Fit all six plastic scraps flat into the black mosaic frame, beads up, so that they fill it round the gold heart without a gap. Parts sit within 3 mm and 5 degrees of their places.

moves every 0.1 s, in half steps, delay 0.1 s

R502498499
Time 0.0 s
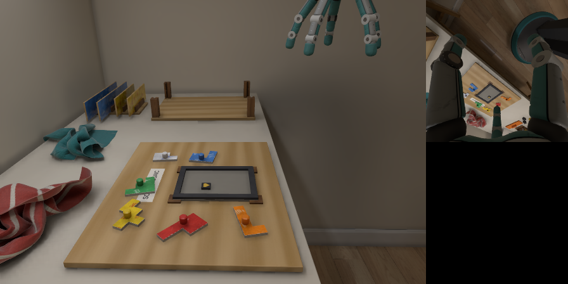C524 R564521416500600500480500402158t500410647i585472647m553573647r447573647l415472647e608396348

Ri502499499l498499499
Ri510497495l490497495
Ri519494490l481494490
Ri518494489l482494489
Ri517495487l483495487
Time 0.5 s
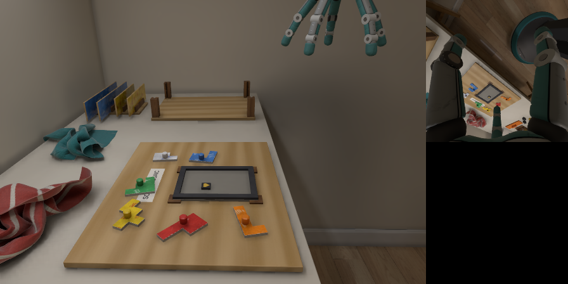C524 R564520416500600500479500402158t500410647i603466638m553573647r447573647l397466638e608396348

hold
Ri509497492l491497492
hold
Ri504498496l496498496
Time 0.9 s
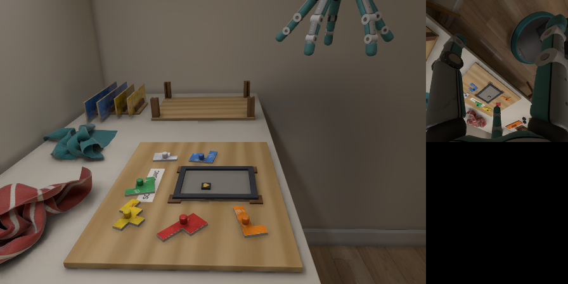C524 R564520416500600500479500402158t500410647i611464631m553573647r447573647l389464631e608396348

R499500498t500504500m498497500r502497500
R499500496500502500500t500507500m496494500r504494500
R495502491500506500500t500510500m494492500r506492500
R489504482500510500500t500510500m494492500r506492500
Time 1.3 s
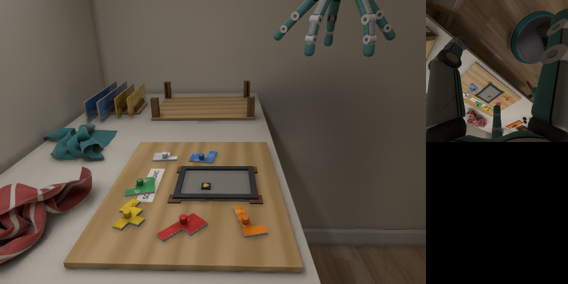C524 R564521415500600500478500403148t500418647i612463629m548566647r452566647l388463629e608396348

R479510471500518500500t500508500m494492500r506492500
R469516457500526500500t500506500m494492500r506492500
R459522445500534500500t500505500m494491500r506491500
R452528435500540500500t500506500m494491500r506491500
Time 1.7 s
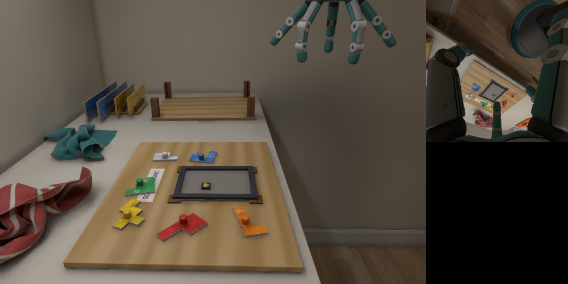C524 R557524406501600500460500408125t500427647i612463629m541556647r459556647l388463629e606396346

R448534430501544502500t500507500m494491500r506491500
R448536428501546502500t500508500m493491500r507491500
R445538426501546502500t500508500m493491500r507491500
R445540426498546501500t500508500m493491500r507491500
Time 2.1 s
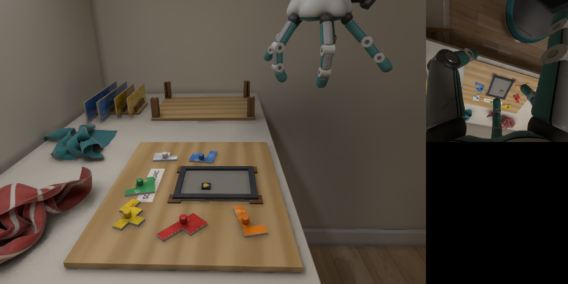C524 R545532391500600501432501427101t500437647i612463629m533545647r467545647l388463629e599397344

R445540426498546501500t500508500m493491500r507491500
R446540428499546502500t500508500m493491500r507491500
R445540426501548502500t500508500m493491500r507491500
R445540426500548500500t500509500m493490500r507490500
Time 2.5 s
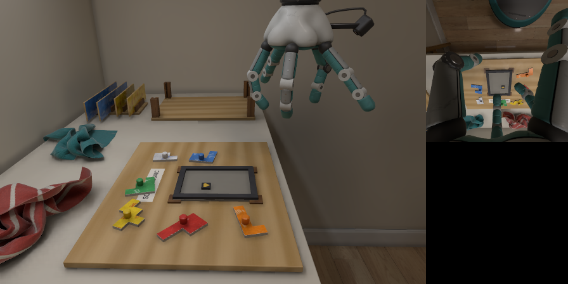C524 R533541375500600501411501454076t500447647i612463629m525535647r475534647l388463629e589400342

R445540426498546501500t500510500m493490500r507490500
R448540428499546502500t500511499m493490499r507490499
R449540431499544502500t500511499m493491499r507491499
R452540435499542502500t500511500m493491500r507491500
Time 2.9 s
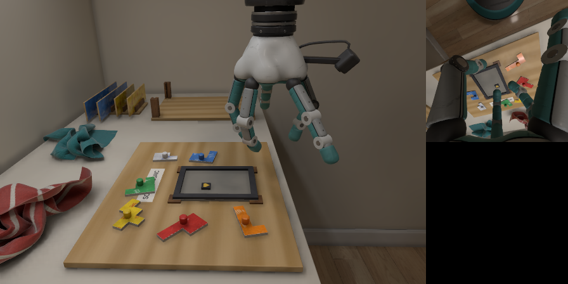C524 R521551359501600500401501486048t500460646i612463629m516523647r484523647l388463629e578406339

R459540445499536502500t500511500m494492500r506492500
R469538457500530500500t500511500m497496500r503496500
R477536471500520500500t500511500m498496500r502496500
R487534483499512502500t500511500m499498500r501498500
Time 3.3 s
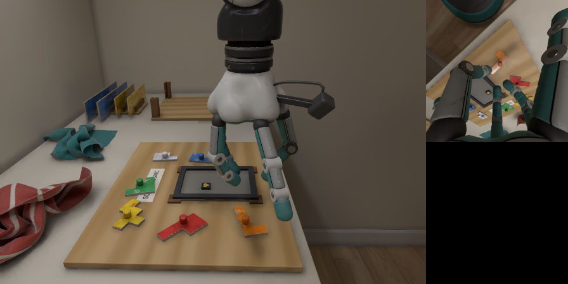C524 R514559349501600501400501509027t500474647i612463629m511516647r489516647l388463629e568412336

R495528491499506502500t500504498i499501501m496495498r504495498l501501501
R501522498t500513492i496502504m491488492r509488492l504502504
R502516499t500502500i501500499m501500500r500501500l499500499
R502512501t500505499i499500500m498497498r502497498l501500500
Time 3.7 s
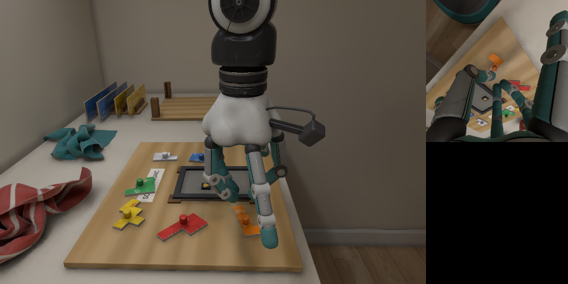C524 R513565348500600500401500512008t500486642i611464631m507508643r493509643l389464631e565415336

Rt500510494i497501503m494493494r506493494l503501503
R501500502t500496502i502499498m502504502r497504502l498499498
R502500501t500493505m504507504
R502500501t500492506
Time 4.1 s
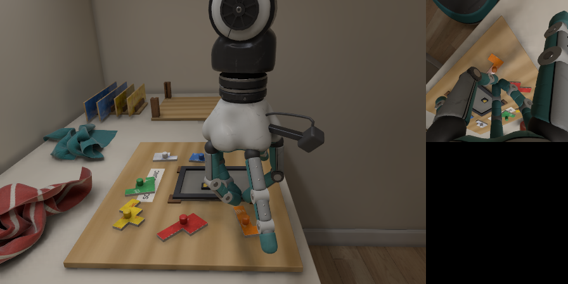C524 R513566348500600500401500511013t500484645i611464631m509511645r491511645l389464631e564416336

Ri503499497l497499497
Ri503499497l497499497
Ri504499496l496499496
Ri503499497l497499497
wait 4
R502496501
R504496501
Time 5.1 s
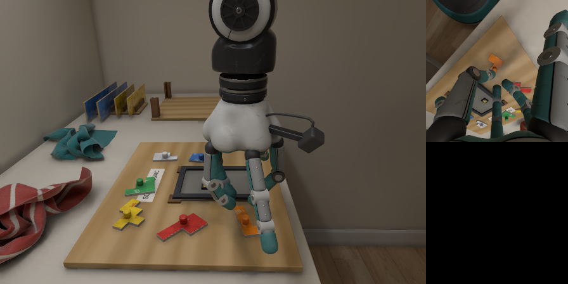C524 R513566348500600500401500511020t500482647i611464630m511514647r489514646l389464630e564416336

hold
hold
hold
R502502501
R505506503
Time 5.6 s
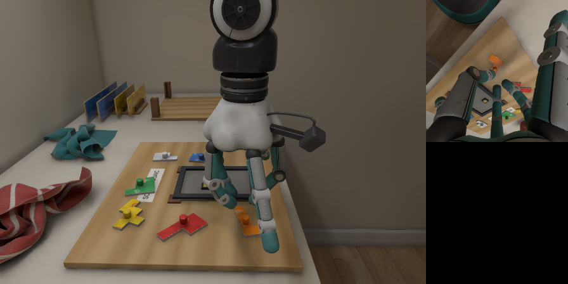C524 R513566348500600500401500511020t500482647i611464630m511514647r489514646l389464630e564416336

R509512502
R511516503
R511522501
R507524502
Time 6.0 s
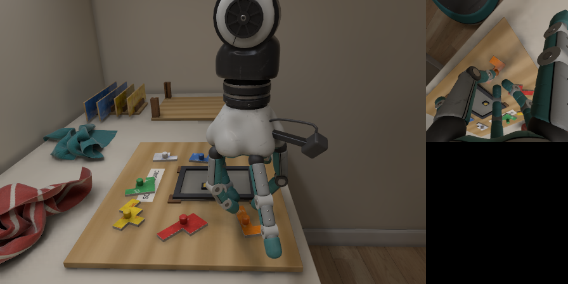C524 R514569348500600500401500512020t500482647i611464630m511514647r489514646l389464630e563418337

R504522501
R502518501t500502500i501500499m499499500r501499500l499500499
R502512501t500506500m497496500r503497500
R502506501
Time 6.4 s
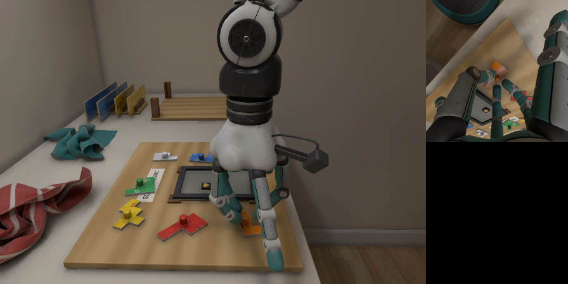C524 R515574348500600500401500512018t500483647i611464631m510514647r490514646l389464631e560420338

Rt500506500m497496500r503496500
Rt500506500m497496500r502496500
Rt500500499m500500499r503496500
Rt500504498m498497498r501498499
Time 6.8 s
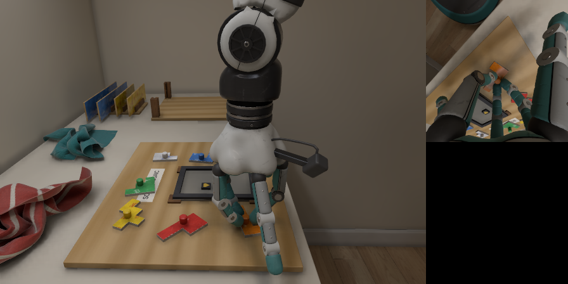C524 R515574348500600500401500511010t500488648i610464632m508511648r492511647l390464632e560420338

Rt500509495i500500499m495493496r504495496l500500499
R500500500t500513493i497501503m493491494r505493494l503501503
Rt500510494i494502505m494493495r504494495l506502505
R502500501i494502504m495493495r504495496l506502504
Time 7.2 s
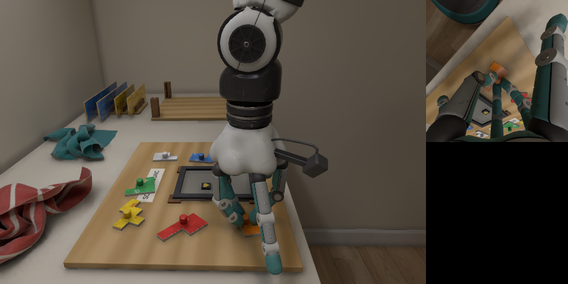C524 R515574348500600500401500511008t500489647i607465634m507510647r493510646l393465634e560421338

Rt500509495i495502504l505502504
Ri494502504m495492495l506502504
Ri494502504r505494496l506502504
Ri496501502l504501502
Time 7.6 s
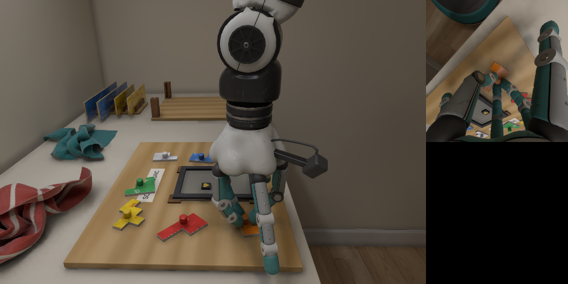C524 R515574348500600500401500511008t500489647i600468640m508511647r493510646l400468640e560421338

Ri496501502l504501502
Rt500510495i496501502m494491495l504501502
Rt500510494i495502503l505501503
R502492501m494491494r506493495l504501502
R501482502500498500500i497501502
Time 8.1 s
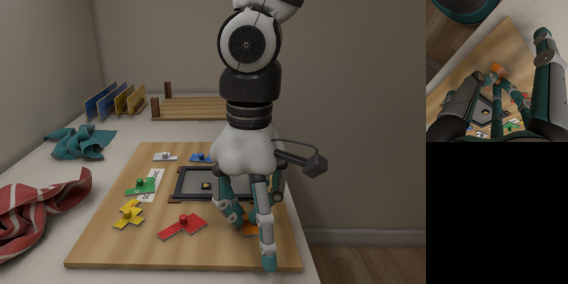C524 R515574348500600500401500511008t500490647i593470644m508511647r493510646l407470644e560420338

R498468507500490500500t500511494m494490494
R493460512500478500500i499500500l502501501
R484468523500458500500
R476484534500440500500m492489493
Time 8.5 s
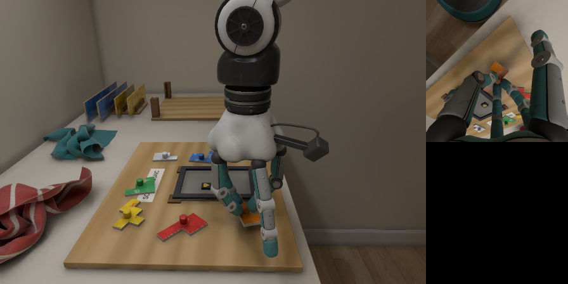C524 R514568350500600500400500499007t500490647i591471645m508511647r494509645l409470645e563417338

R470494546500424500500t500512493i499500500m492488492
R465496552500412500500m492487491r502498499
R463498552500408500500m492486491r502500500
R465500552500408500500
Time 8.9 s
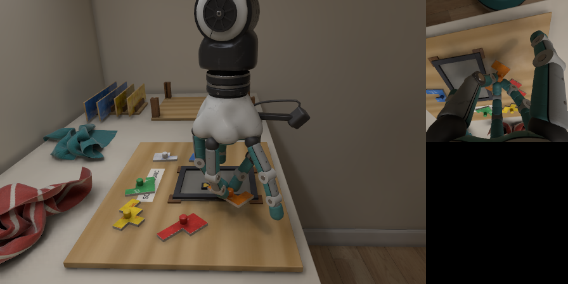C524 R506567360500600500417500444005t500491646i590471645m508512648r496506644l410471645e561421343

R470500546500418500500
R476502538501432502500m493485490l501500500
R482506526501454502500
R490512515500472500500
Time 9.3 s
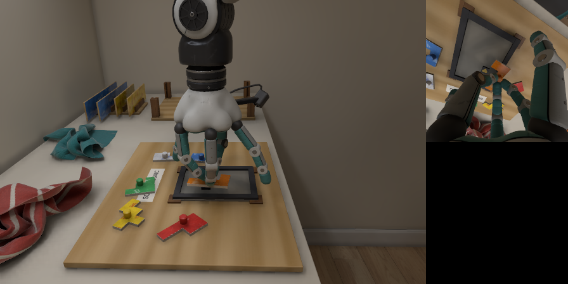C524 R500567369500600500459500409005t500491646i589471645m508512647r496506644l411471645e559425347

R498514507502486499500
R501514502t501507496i499500500m494487492r499504502
R502510499501500502500
Rm494486492
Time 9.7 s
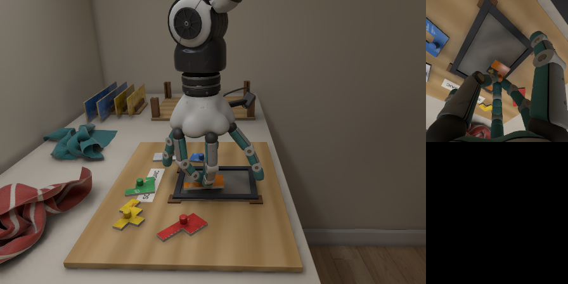C524 R499571370500600500468500405006t500490646i589471645m508512647r495508645l411471645e557427348

R502500501m494488493r502496498
Rt500505497i501500500m495491495r501498498l499500500
Ri503500499l498499499
Ri503499499l497499499
